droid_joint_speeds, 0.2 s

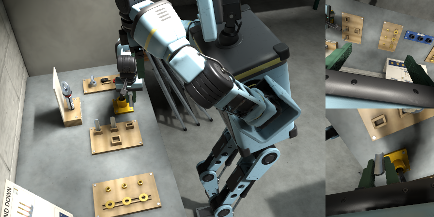R joints 104 39 -88 114 -94 98 -6, 423 -175 131, -1 -13 -99, 99 -16 1, 20. L joints 152 22 -89 75 -52 115 -118, 415 121 515, 0 -1 -100, 0 100 -1, 110. Torso joints 471. Base. Camera 522 1000 1109, -15 -73 -66, -97 22 -3

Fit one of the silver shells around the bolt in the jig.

[-0.10, 0.81, 0.12, 0.45, 0.03, -0.13, 0.13, 0.87, 0.00, -0.01, 0.00, -0.01, 0.00, 0.00, 0.00, 0.00, 0.000, 0.000, -0.002, 0.00]
